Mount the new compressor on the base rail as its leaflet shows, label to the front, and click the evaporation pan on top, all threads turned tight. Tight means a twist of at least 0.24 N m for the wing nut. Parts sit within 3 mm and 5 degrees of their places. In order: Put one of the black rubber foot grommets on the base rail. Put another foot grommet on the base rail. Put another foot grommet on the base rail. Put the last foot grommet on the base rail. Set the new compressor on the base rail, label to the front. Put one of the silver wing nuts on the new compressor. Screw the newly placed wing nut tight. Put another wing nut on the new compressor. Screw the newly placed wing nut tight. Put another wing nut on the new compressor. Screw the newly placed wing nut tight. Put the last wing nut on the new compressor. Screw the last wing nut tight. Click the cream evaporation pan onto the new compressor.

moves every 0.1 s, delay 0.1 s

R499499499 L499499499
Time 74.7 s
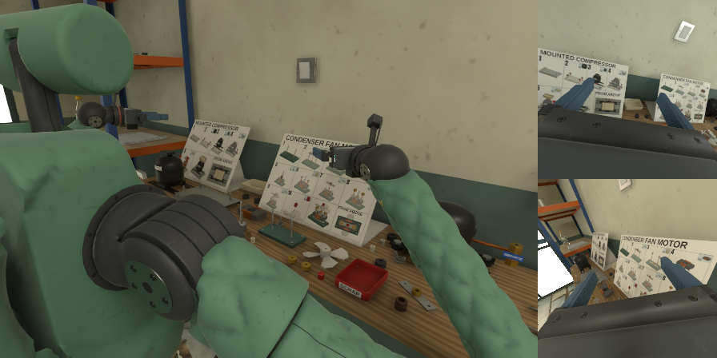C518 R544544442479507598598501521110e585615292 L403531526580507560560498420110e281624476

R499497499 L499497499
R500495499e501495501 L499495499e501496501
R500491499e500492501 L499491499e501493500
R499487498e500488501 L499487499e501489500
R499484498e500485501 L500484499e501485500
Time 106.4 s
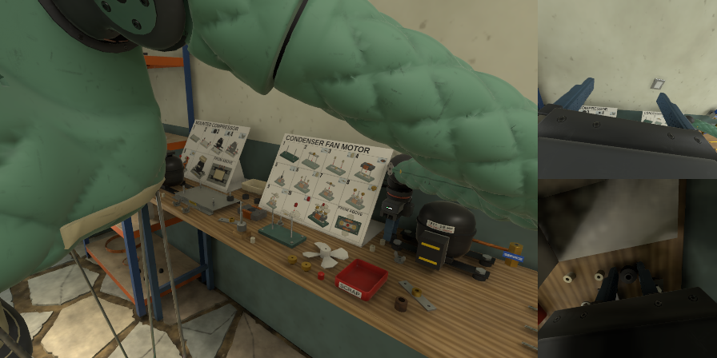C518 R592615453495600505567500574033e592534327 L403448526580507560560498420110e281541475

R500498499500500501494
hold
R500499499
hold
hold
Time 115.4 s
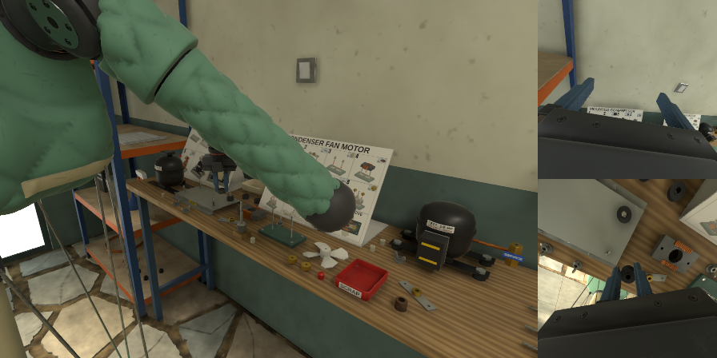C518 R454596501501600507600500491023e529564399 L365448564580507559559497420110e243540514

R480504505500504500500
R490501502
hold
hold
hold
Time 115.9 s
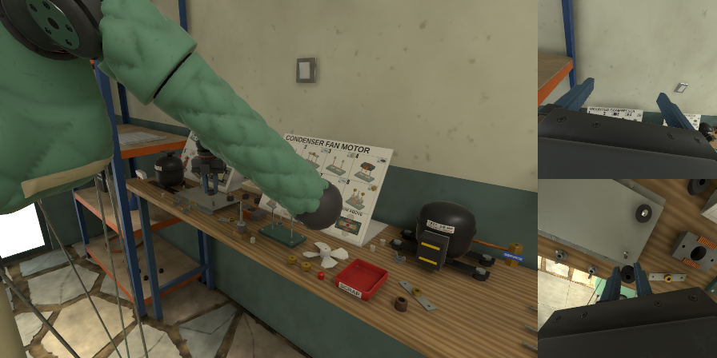C518 R448597503501600507599500488023e526566403 L365448564580507559559498420110e243540514

hold
R500499499
R500501503
R502504509
R502507512
R501509509
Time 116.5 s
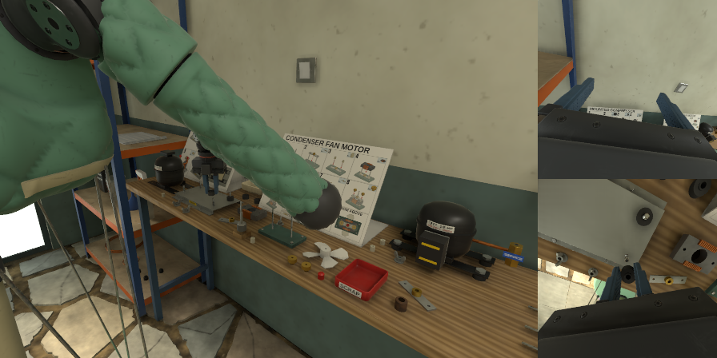C518 R449599506501600507599500488023e525566405 L365448564580507559559497420110e243540514

R501510505
R501509501
R500510499
R500513498
R501514499
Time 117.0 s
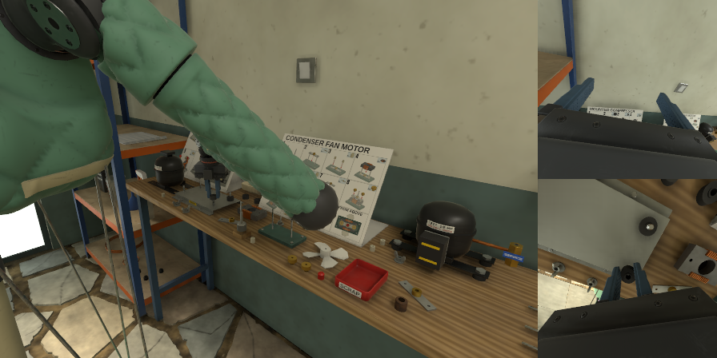C518 R449605508501600507599500488023e523568404 L365448564580507559559497419110e243540514

R501514499
R500510499
R500504498
R500500498500500500504
hold
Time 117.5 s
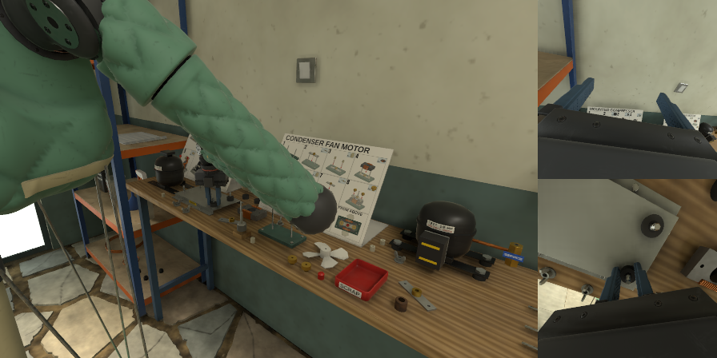C518 R449611508501600507599499488024e523568403 L365448564580507559559497420110e243540514

R500499499
hold
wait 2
R500499499500500500517
hold
hold
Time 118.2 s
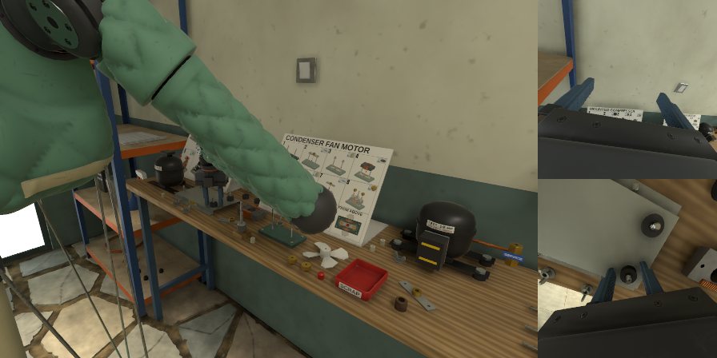C518 R449611508501600507599499488042e523569403 L365448564580507559559497420110e243540514

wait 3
Re504495505
Re511486510
Re516479514
Re517477515
Re517476516
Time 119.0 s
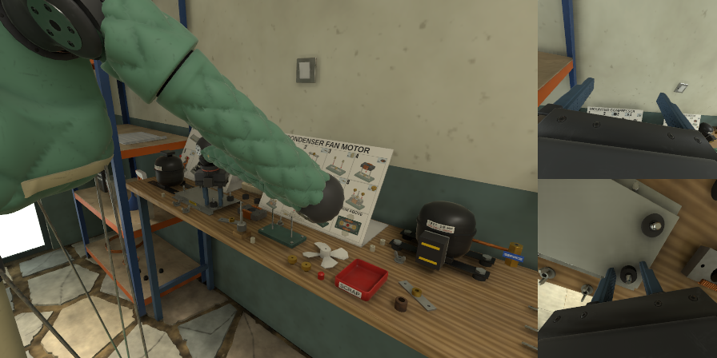C518 R449611508502600507599499488042e529561408 L365448564580507559559497420110e243540514

Re516475516
Re514475516
Re513475516
Re512475516
Re511474517
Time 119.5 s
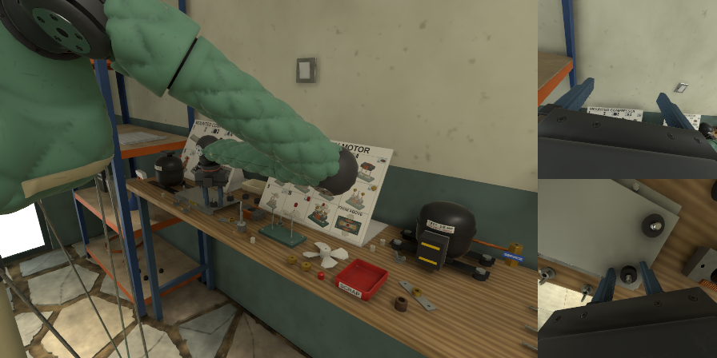C518 R449611508502600507599499488042e537547416 L365448564580507559559497420110e243540514

Re510474517
Re509475517
Re506483512
hold
hold
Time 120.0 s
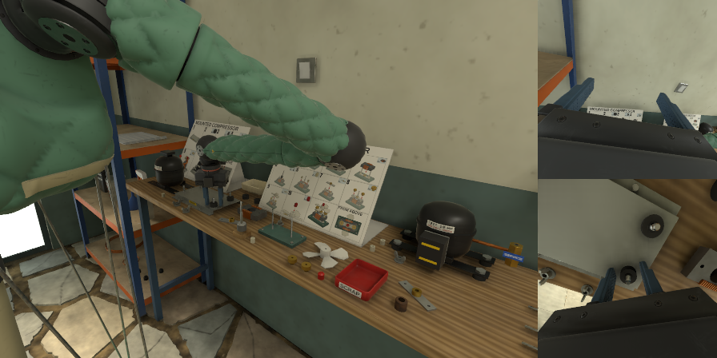C518 R449611508501600507599499488042e541536422 L365448564580507559559497420110e243540514

hold
R501490499
R502480500
R505474505
R509473510502501500500
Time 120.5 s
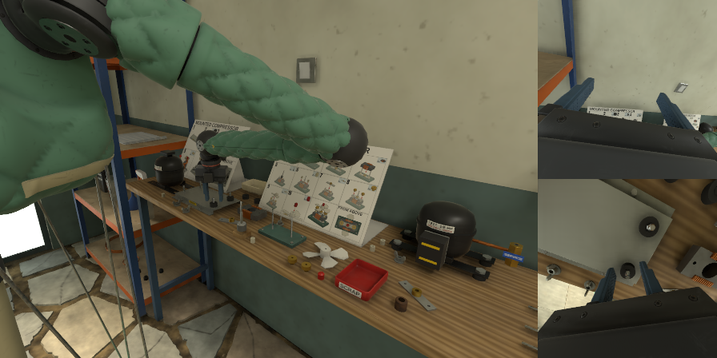C518 R450604509501600507599499488042e543533422 L365448564580507559559497420110e243540514

R516475517507502500500
R522478524511503499500
R522483524513504498500e506491496
R520489521513504497503e505494495
R521496516512504498500e504499491
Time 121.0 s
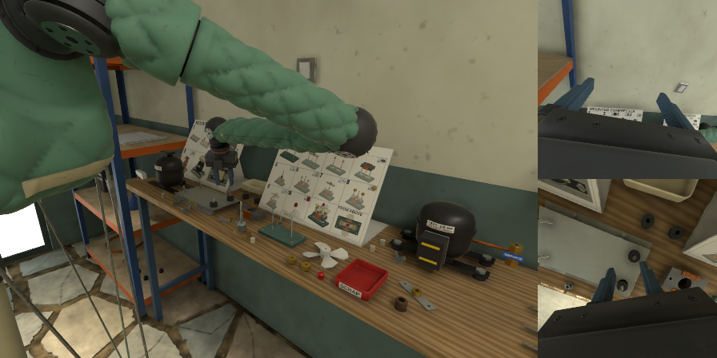C518 R460594521505597526598500482042e547528419 L365448564580507559559498420110e243540514

R522502514512504498500
R524504518513504497500
R524503521513504497500
R522502519511503497500
R515501513507502498500
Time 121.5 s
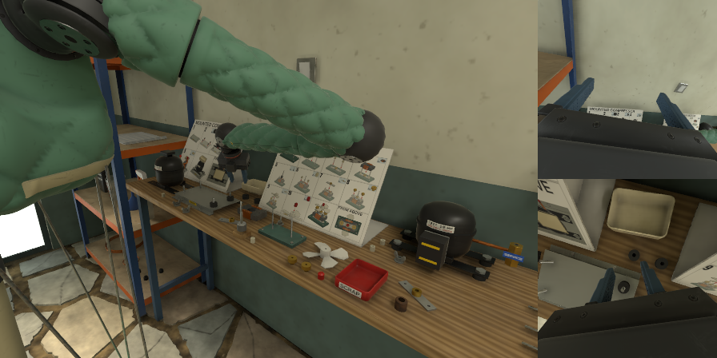C518 R473596531512589545597500475045e548530412 L365448564580507559559498420110e243541514

R508500506
hold
R501498499501500500500
hold
R500500499
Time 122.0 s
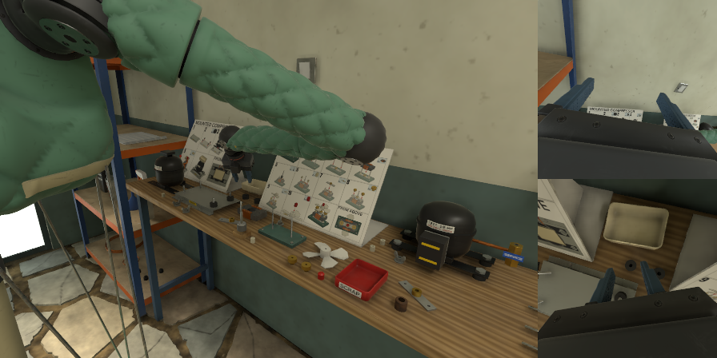C518 R475596533513587548597500474045e548530411 L365448564580507559559497419110e243541514

R501506501e498501505
R502512502e496503506
R503516502e495506505
R502517502
R502516502
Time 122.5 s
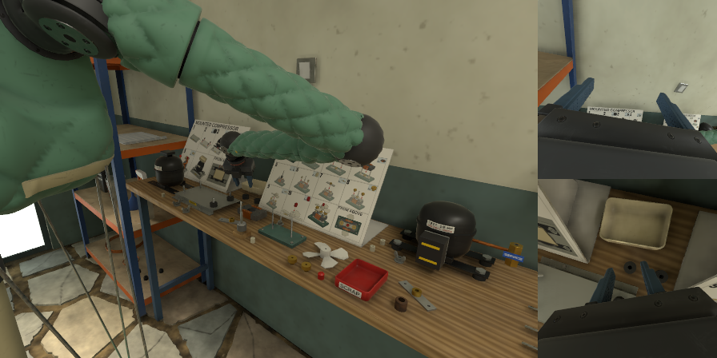C518 R476603535513587548597500474045e547533412 L365448564580507559559497420110e243541514

R502516501
R502516500
R501514500
R500511500
R500510500
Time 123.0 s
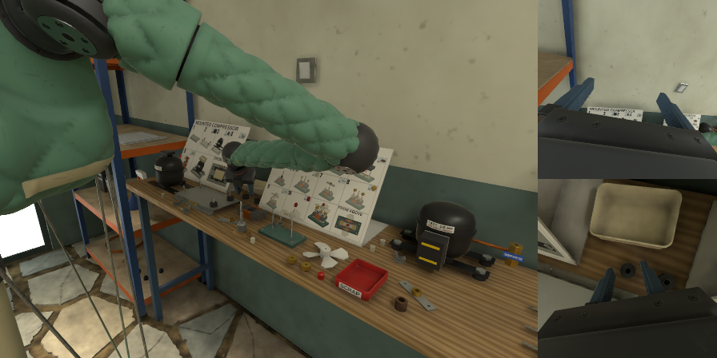C518 R476612536513587548597500474045e545537412 L365448564580507559559497420110e243541514

R500506499
hold
hold
R501498499500500500494
hold
hold
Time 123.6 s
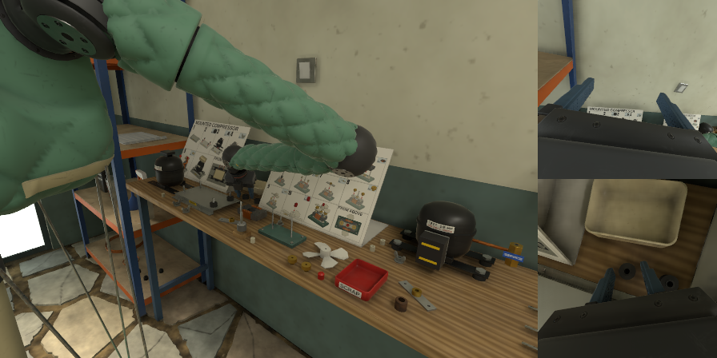C518 R476614536513587548597500474045e544537412 L365448564580507559559497420110e243541514

hold
hold
hold
R500498499500500500494
hold
R500499499500500500494
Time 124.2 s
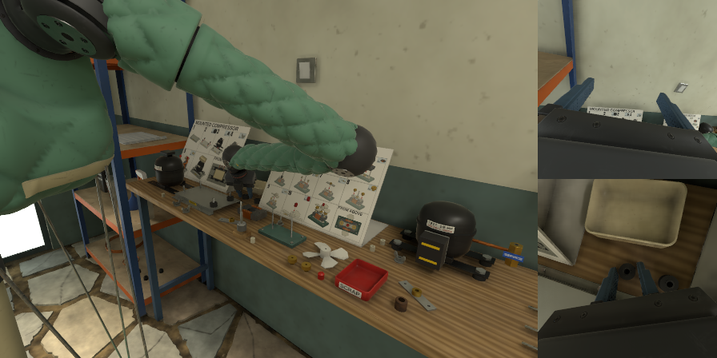C518 R476613536513587548597500474034e544537412 L365448564580507559559497420110e243541514

hold
R500499498501500500494
hold
R500497499
R500491499e501495506
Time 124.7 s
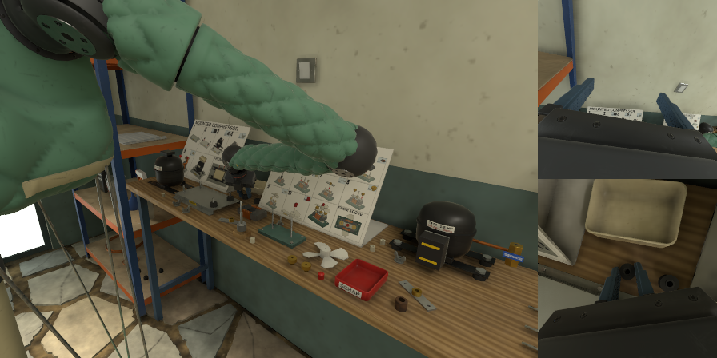C518 R476613536513587548597500474025e544538412 L365448564580507559559497420110e243541514

R500484498500500500494e503491505
R500478496
R500474495
R499472494500500500504
R499473494
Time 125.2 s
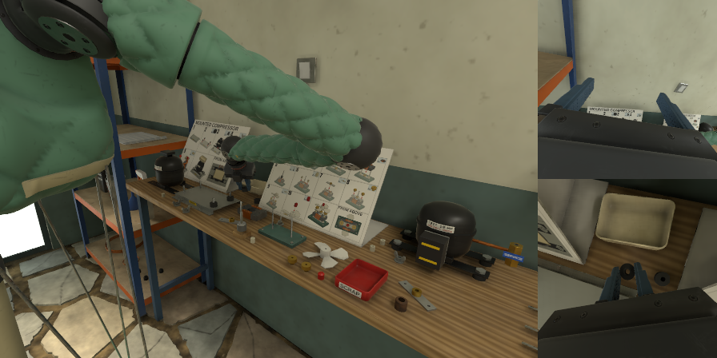C518 R476602535513587548597500474024e547532412 L365448564580507559559497419110e243541514

R499478494
R499483496e503492504
R500490498
hold
hold
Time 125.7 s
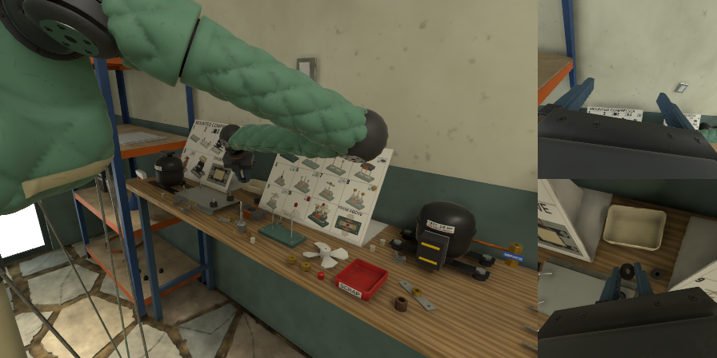C518 R475595533513587548597500474024e549529412 L365448564580507559559497420110e243541514

R491499502500499500500
R480498506500498500500
R468498510500496500500
R460499513500493500500e483507532
R454499516500491500500e480507536
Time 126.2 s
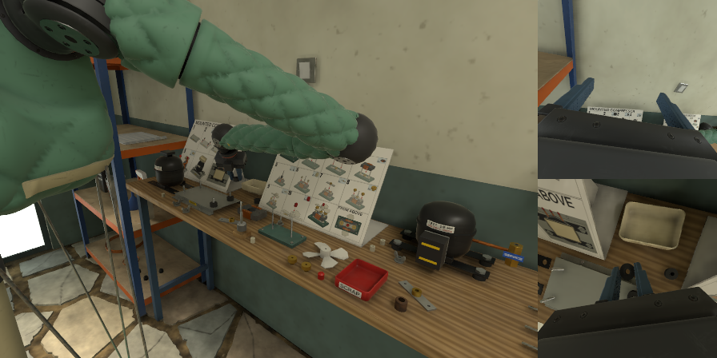C518 R462595538510587548598500480024e544532421 L365448564580507559559497420110e243541514

R452499517500490500500e478507537
R451498516500490500500e477507536
R452498516501491500500e475507535
R454500515501491501500e474507534
R460501512500493501500e477506529
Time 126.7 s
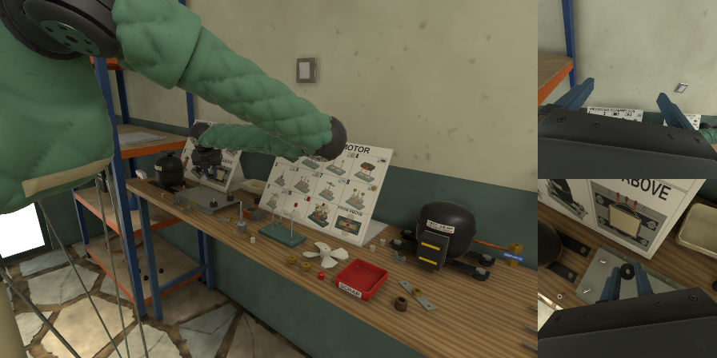C518 R436595548501587550600500498024e532536440 L365448564580507559559497420110e243540514

R469501509500495500500
R479500506500497500500
R491500502
R498499499
hold
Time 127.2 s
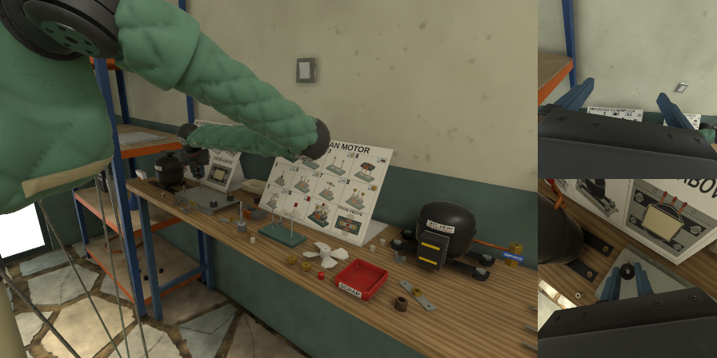C518 R426596551499587549600500503024e526537446 L365448564580507559559497419110e243540515

hold
R500502506
R500506512
R499508511
R500509507
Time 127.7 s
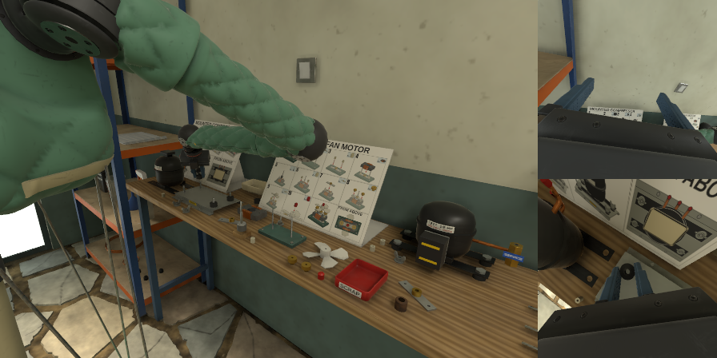C518 R426599555499587549600500503024e523538448 L365448564580507559559497420110e243540514

R501509502
R501509499
R501510499
R500514499
R500515499
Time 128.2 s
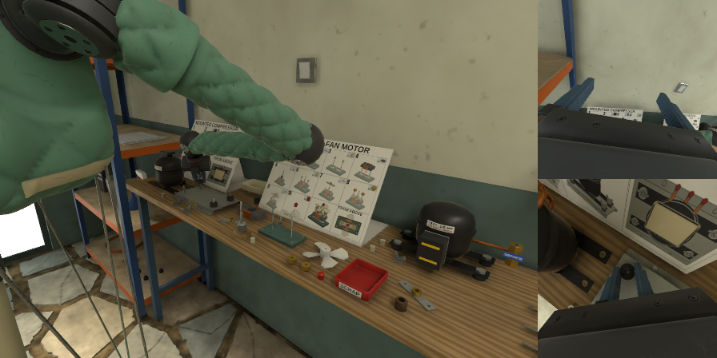C518 R426605556498587549600500503024e522542447 L365448564580507559559498420110e243540514

R500514499e495504502
R500507499
R500501499501500500504
hold
hold
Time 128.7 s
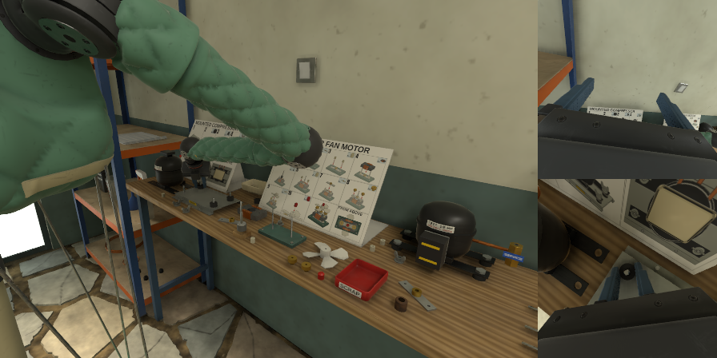C518 R426610556499587550600500503026e521543447 L365448564580507559559497420110e243540514

hold
R501499499500500500504
hold
hold
R500499499500500500515
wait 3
R501493498 L504502499500501500500
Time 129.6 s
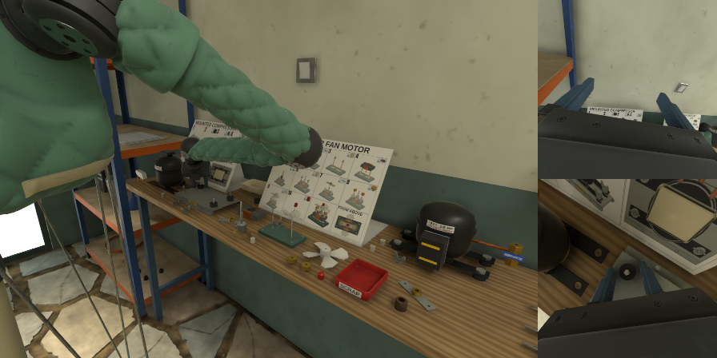C518 R426610556499587550600500503041e521543447 L365448564580507559559497420110e243540514

R501484498 L512509501499502501500
R504476497 L521517501498503502495
R509472494 L529526499497505503500
R517472488 L534533494496507504490
R524474484e520483488 L536535486495508504500
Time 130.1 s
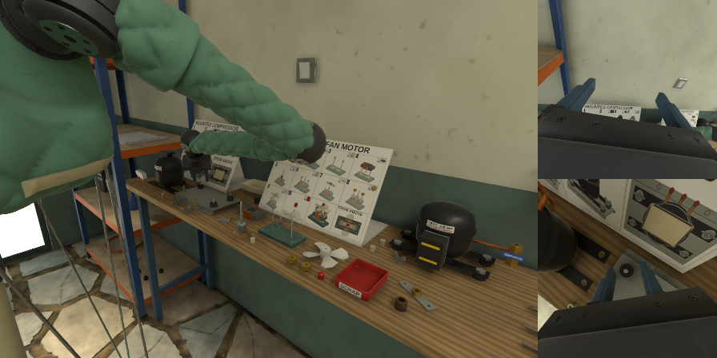C518 R429600554499587550600500503041e527538445 L375458565584512553554496416100e247543516

R530475479499501500500e524482483 L536537480495508505495
R534476476499502500500e525484477 L534536478496509506500
R538476475500503500500e527484472 L534537478496510506495
R537476475500503500500e526483471 L534536479495509506500
R538476475499503500500e525482470 L535538480495510507494
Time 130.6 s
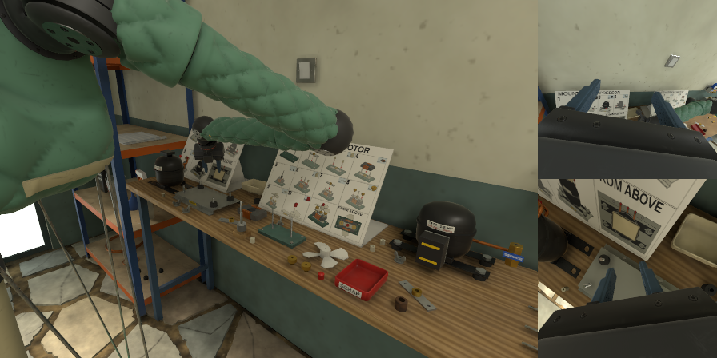C518 R447587543500587550600500500041e542528430 L394479555589524538540493409090e253548517

R538476475499503500500e524481469 L535538480496510508500
R538476475500503500500e522481468 L534537480497510508495
R538476475500503500500e521480467 L533537480497511508500
R539476475500503500500 L533538480497511508494
R538476475499503500500 L533538481498511508500
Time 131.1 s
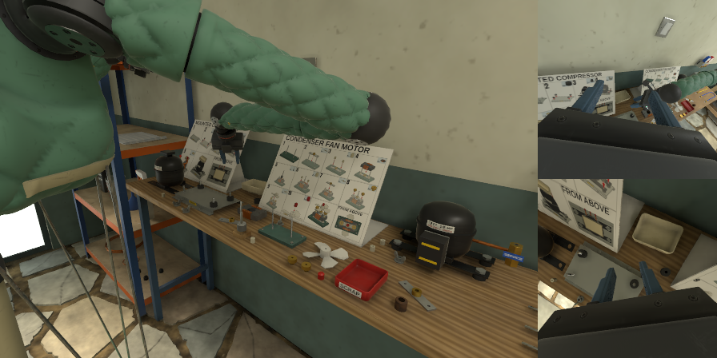C518 R468574530503587549600500494041e555517410 L413501545590540518523491403073e264553522

R538476476499503500500 L533538483499511509494
R539476476500503500500e515477464 L532539484499511509500
R539476476500503500500 L532539485499511509494
R538476476499503500500 L532539486500511509500
R538476476499502500500 L531539487501511509494
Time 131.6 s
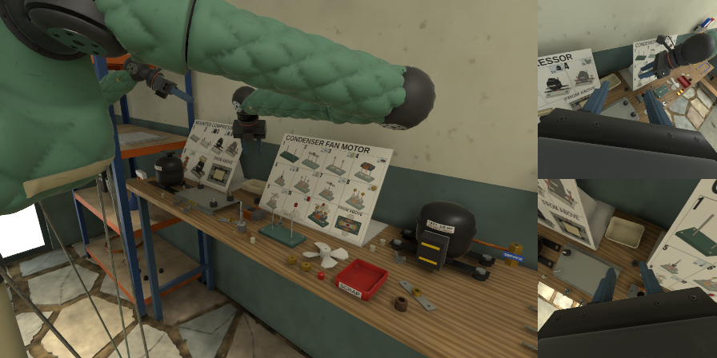C518 R489561517506587548599500488041e563505388 L432523536584554499504492400061e280558526

R538476476500502500500 L530540489501511509500
R535478478e506478465 L530539490501511509494
R533479481 L529539491502511509500
R528481485 L529541493503510508495
R520487490 L529542494503510508500
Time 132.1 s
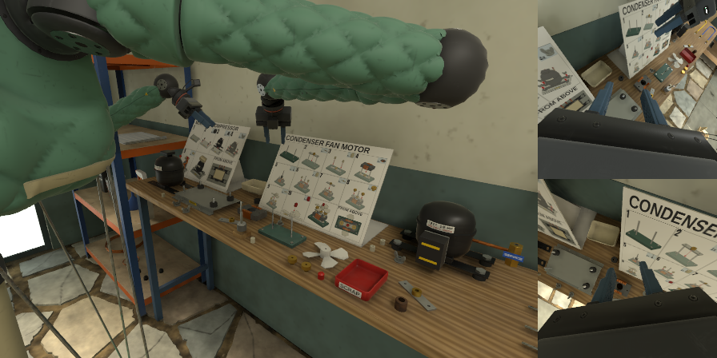C518 R509550505507587548599500486041e566494367 L449546531572568484484493402044e298561530

R511492495 L529541494503510507500
R503496498 L529540495504510507500
R499498499 L529540494504510507500
L529539494504510506500
L530540494504510506500
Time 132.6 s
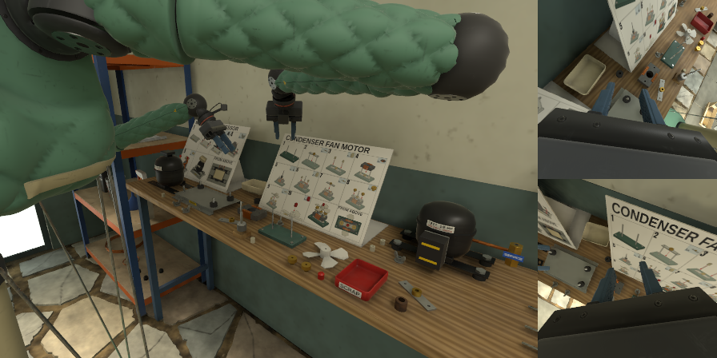C518 R514547503507588548599500486041e566492364 L467570528558578475466496406044e316564532

L530539495505509506500e541505497
L529538495505508505500
L526535495504507504500
L521529496503506503500
L515521497503504502500
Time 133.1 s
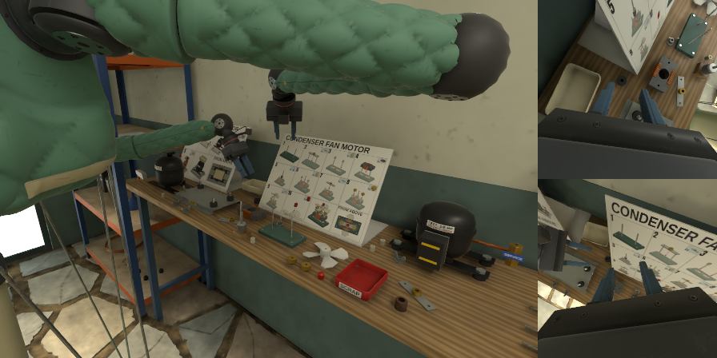C518 R514547503507588548599500486041e566492364 L483591525546585473451499413044e335565530

L508511498502502501500
L502503499
hold
hold
hold
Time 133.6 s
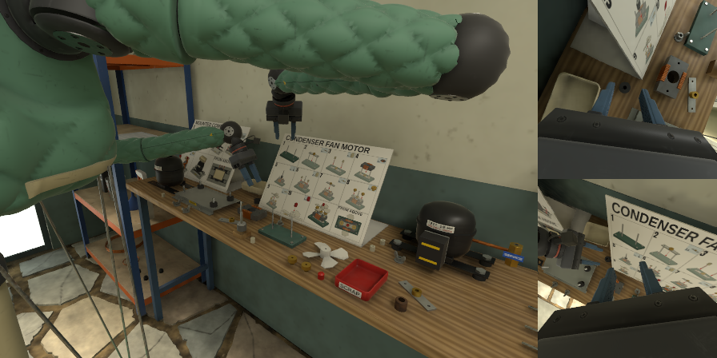C518 R514547503507588548599500486041e566492364 L486596525543586474449500414044e337566530

hold
R498498501 L498498499
hold
L498498500
hold
hold
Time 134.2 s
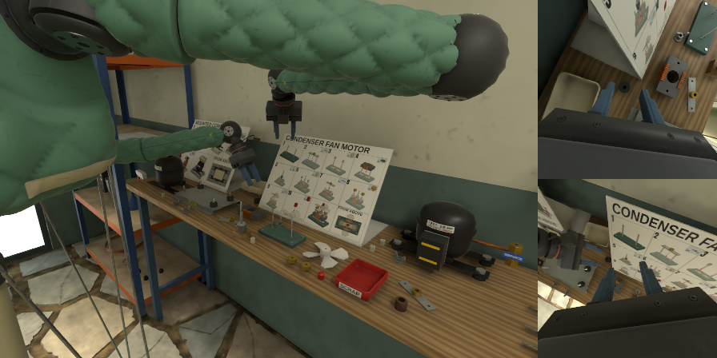C518 R514547503507588548599500486041e566492364 L486596525544586474449500414044e337565530

L500505499
L501512498
L502516497
L502517498
L502517498
L502517498
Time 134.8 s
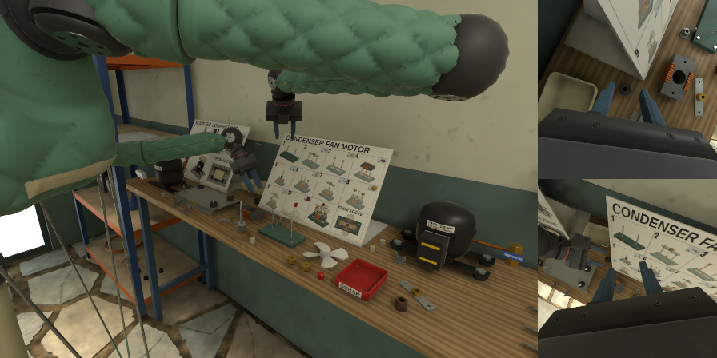C518 R514547503507588548599500486041e566492364 L488604524543586474449500414044e338568527

L501515498
L500513499
L499512500
L499511499
L499505499
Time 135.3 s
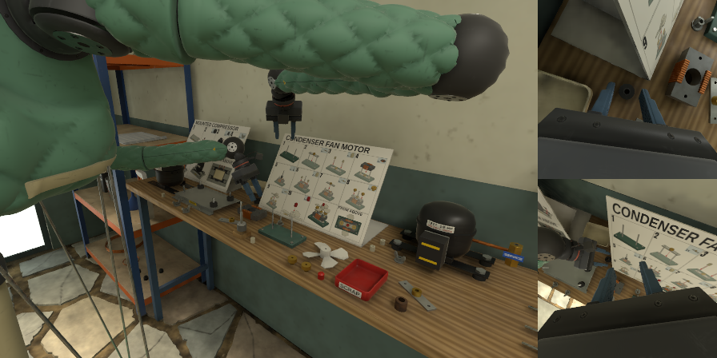C518 R514547503507588548599500486041e566492364 L489612524543586474449500414044e339570525

hold
L499498500500500500494
hold
hold
L499499499500500500494
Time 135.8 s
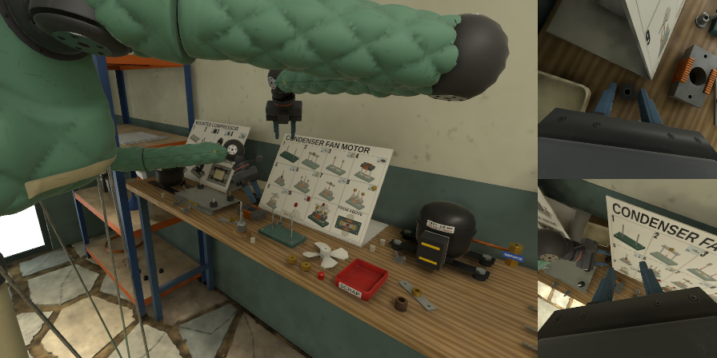C518 R514547503507588548599500486041e566492364 L489613523543586474449500414038e339570525

hold
L499498500500500499494
L499498500
L499499500500500500494
hold
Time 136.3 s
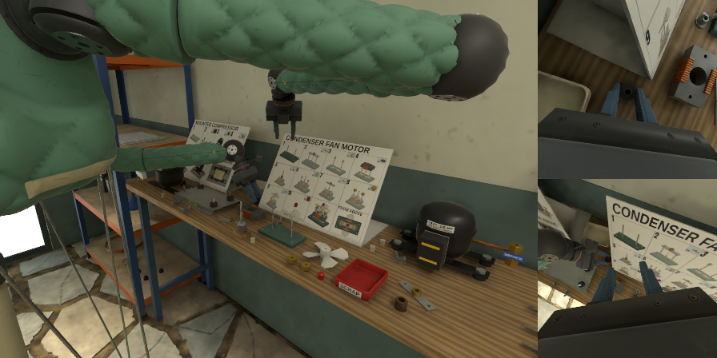C518 R514547503507588548599500486041e566492364 L489613523544586473449500414025e339570525

hold
L498497499501500500494
L498491499501500500494e505500499
L498483500
L497477501
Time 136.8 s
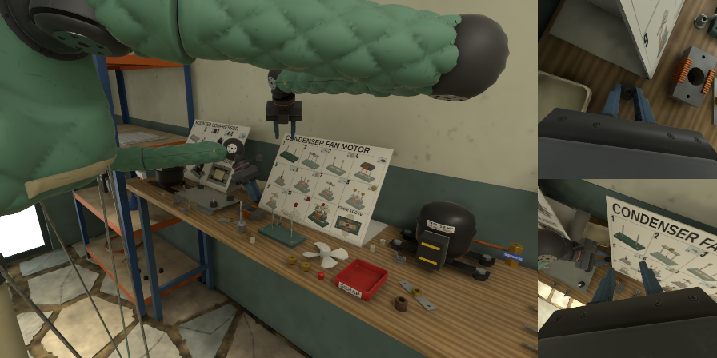C518 R514547503507588548599500486041e566492364 L489610524544586474449500414023e339570525

L496474501499500500504
L494473502
L494472503
L495477503
L496483501
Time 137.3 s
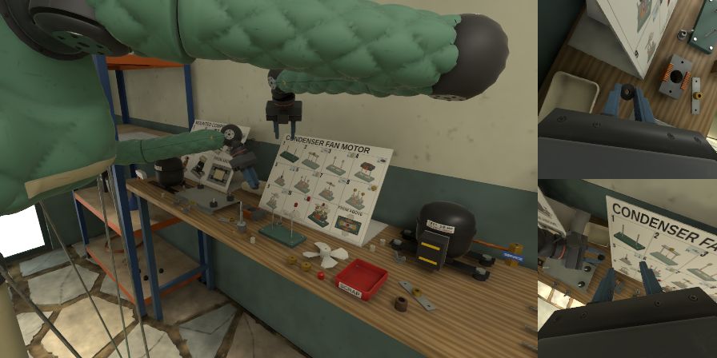C518 R514547503507588548599500486041e566492364 L486597525543586474449500414023e337565530

L498491500
hold
L499498499
hold
L497498500
L489496501501497500500
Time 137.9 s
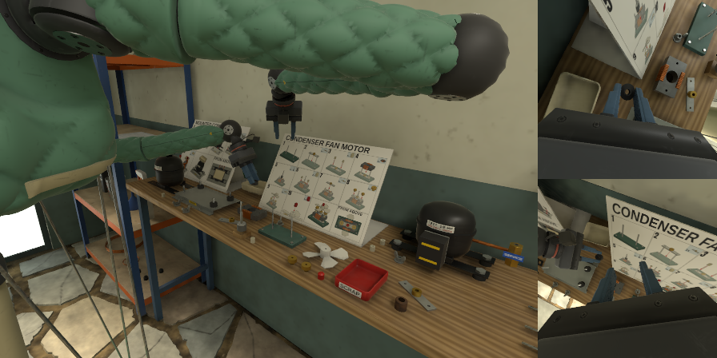C518 R514547503507588548599500486041e566492364 L486595525543586473449500414023e337565531

L480494502501494500500
L469491504500490499500e473506496
L461490504499486499500
L459490505500484500500
L459491506500483500500
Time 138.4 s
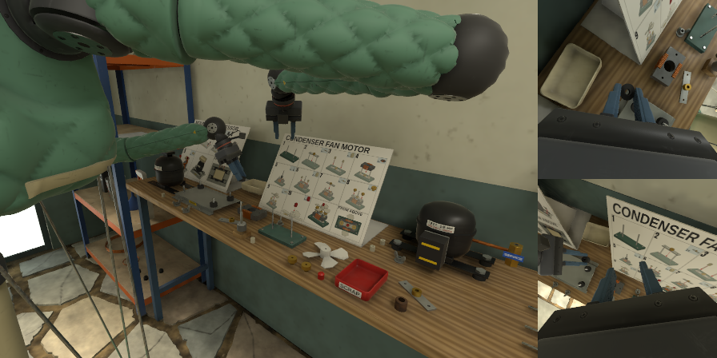C518 R513547503507588548599500486041e566492364 L469590527549586484468500405023e318567529

L460492506500483500500
L460494506500482500500
L461495506500482500500
L461497506500482500500
L462498507500483500500
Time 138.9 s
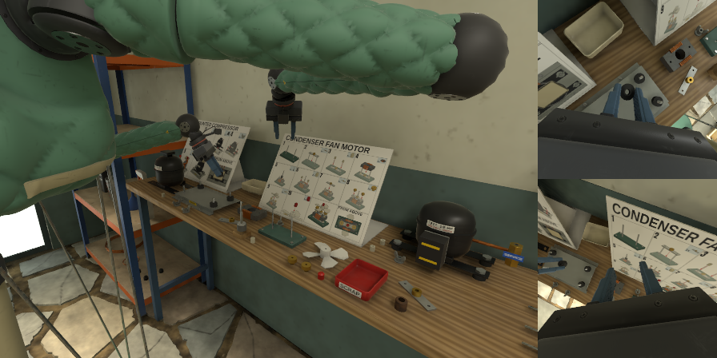C518 R514547503507588548599500486041e566492364 L448588531551586501502500400023e297568523

L462499507500483500500
L461500507500483500500
L459501507500482501500
L457503507500482501500e469502481
L457506507500483500500e468501480
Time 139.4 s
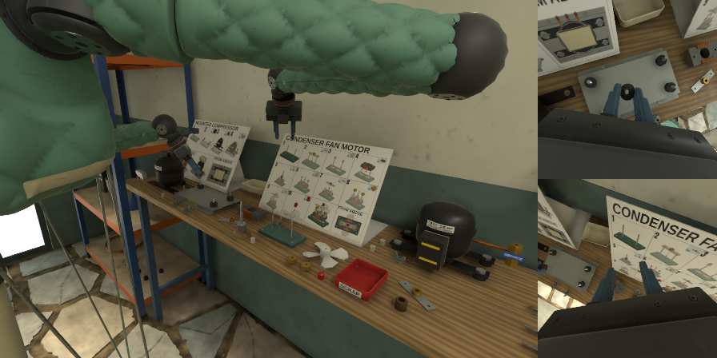C518 R514547503507588548599500486041e566492364 L426588535548586517535500406023e277568514

L459511506500484500500e468498481
L464514505500486500500
L473513504501490500500
L482510503501493500500
L490505502
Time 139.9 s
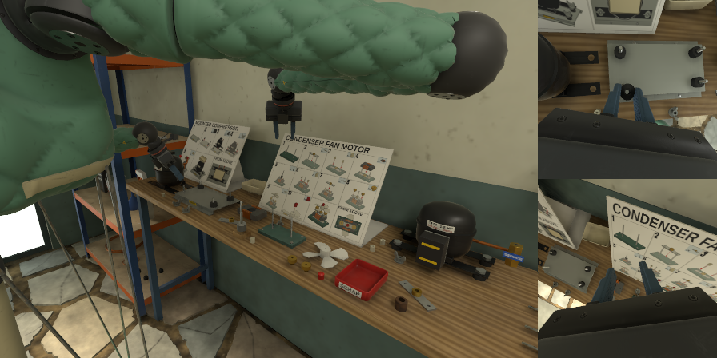C518 R514547503507588548599500486041e566492364 L409595538543586528555500417023e262567505

hold
hold
hold
L505503503
L510507506
L509509506
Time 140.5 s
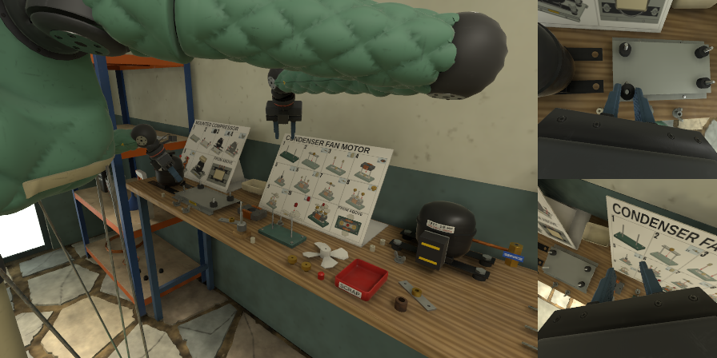C518 R514547503507588548599500486041e566492364 L410597539542586529556500417023e264568505

L505510505
L502510502
L499510500
L499511499
L499514499
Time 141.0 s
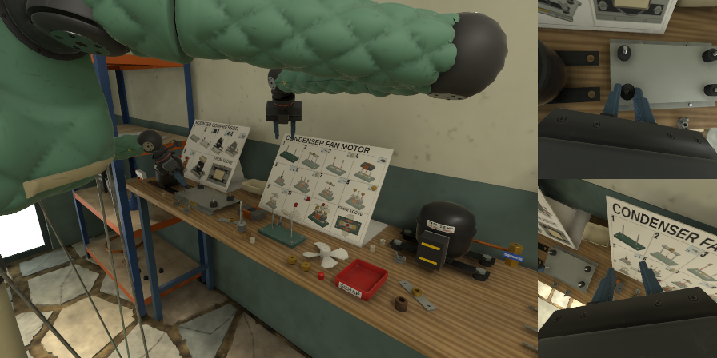C518 R514547503507588548599500486041e566492364 L413603541542586529556500417023e266570503

L499515499
L499514500
L499508500
L499502499500500500504
hold
